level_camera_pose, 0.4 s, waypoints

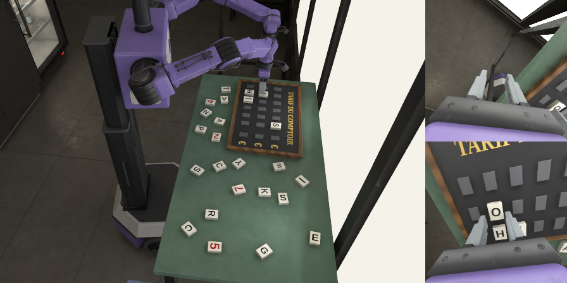R 232 1023 1335, 0 100 0, -15 0 -99, 41. L 276 1013 1565, 0 100 0, 24 0 -97, 41. Base. Camera 1896, 0 72 70, 100 -1 0
R558756584500600500485500401041 L569753641500600500524500403041 B500500500

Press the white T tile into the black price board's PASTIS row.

R521756595500600500504500400048
